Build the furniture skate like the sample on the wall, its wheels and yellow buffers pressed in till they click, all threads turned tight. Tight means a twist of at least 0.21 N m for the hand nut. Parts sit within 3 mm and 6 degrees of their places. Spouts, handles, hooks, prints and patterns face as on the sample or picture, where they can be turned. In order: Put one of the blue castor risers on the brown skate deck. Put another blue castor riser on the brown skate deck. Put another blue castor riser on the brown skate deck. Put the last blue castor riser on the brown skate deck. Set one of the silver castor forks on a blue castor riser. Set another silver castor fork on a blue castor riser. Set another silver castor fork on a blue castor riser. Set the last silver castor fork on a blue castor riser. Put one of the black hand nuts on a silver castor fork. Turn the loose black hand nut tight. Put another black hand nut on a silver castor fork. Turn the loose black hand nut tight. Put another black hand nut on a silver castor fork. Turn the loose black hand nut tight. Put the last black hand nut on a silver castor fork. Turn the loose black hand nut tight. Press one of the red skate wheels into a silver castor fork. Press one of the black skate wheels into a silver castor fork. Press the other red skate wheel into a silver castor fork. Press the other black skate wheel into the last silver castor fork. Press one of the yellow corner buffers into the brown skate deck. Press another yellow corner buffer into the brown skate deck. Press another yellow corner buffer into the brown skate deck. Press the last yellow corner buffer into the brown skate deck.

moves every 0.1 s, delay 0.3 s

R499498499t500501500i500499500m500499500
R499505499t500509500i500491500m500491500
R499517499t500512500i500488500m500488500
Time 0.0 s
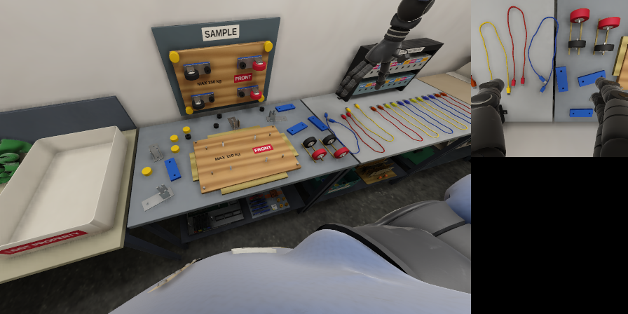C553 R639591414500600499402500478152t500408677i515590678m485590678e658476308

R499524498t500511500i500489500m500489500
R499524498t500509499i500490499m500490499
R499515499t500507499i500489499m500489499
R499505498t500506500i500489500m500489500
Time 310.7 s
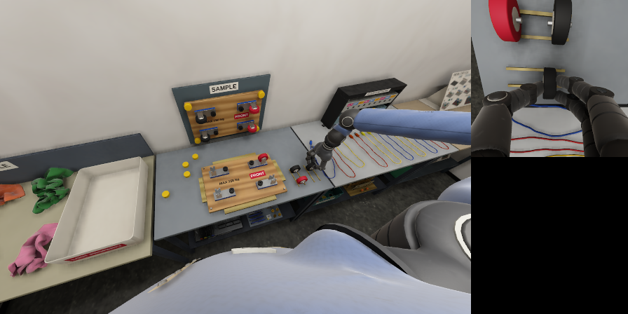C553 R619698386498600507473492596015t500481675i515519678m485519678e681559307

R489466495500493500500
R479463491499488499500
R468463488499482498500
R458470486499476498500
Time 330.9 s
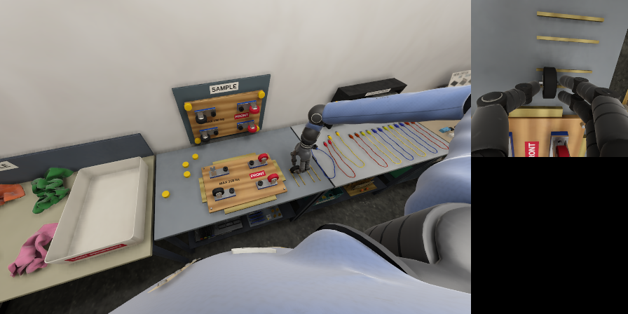C553 R593698382502600493527493404034t500471677i515528678m485527678e665554334

Ri500494500m500495500
Ri500494500m500494500
Ri500494500m500494500
Ri500494500m500494500
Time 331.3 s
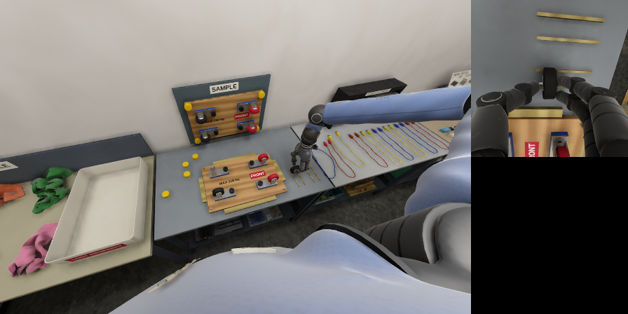C553 R593698382502600493527493404027t500472676i515521679m485521678e665554334

Ri500494500m500494500
Ri500494499m500494499
Rt500506499i500494498m500495498
Rt500523491i500484492m500484492
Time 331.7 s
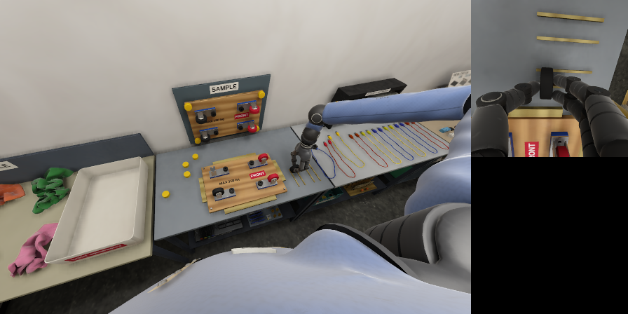C553 R593698382502600493527493404021t500472676i515515679m485515679e665554334

Rt500537482i500474486m500474486
Rt500541478i500470483m500471483
Rm500470484
Rt500539480i500470483
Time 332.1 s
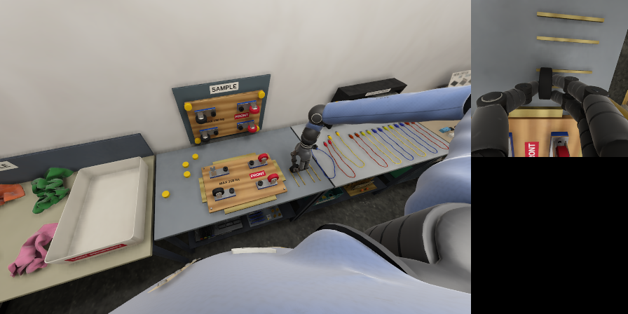C553 R593698382502600493527493404016t500473676i515512678m485512678e665554334

R498497499
R496493499
R492487498
R483483497
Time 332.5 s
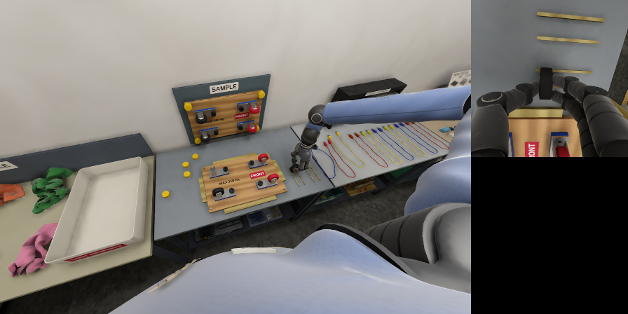C553 R593698382502600493527493404015t500474675i515512678m485512677e665554334

R472481497
R460482496
R453484495500500500500e477495526
R448487495e473493529
